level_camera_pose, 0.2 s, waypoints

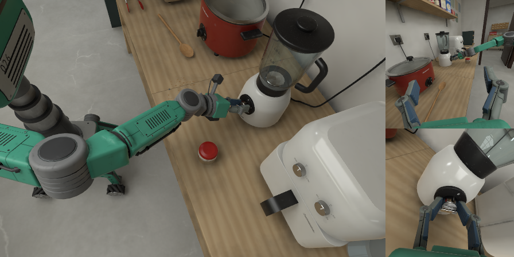R 207 650 437, 87 39 30, 46 -43 -78, 33. L -217 461 885, 72 7 -69, -68 -14 -72, 116. Base. Camera 740, 6 88 47, 100 -7 0
R552663359587539530546457422033 L446615471572507431432486428116 B500500500

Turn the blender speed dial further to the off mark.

R552663359588538528545452425018
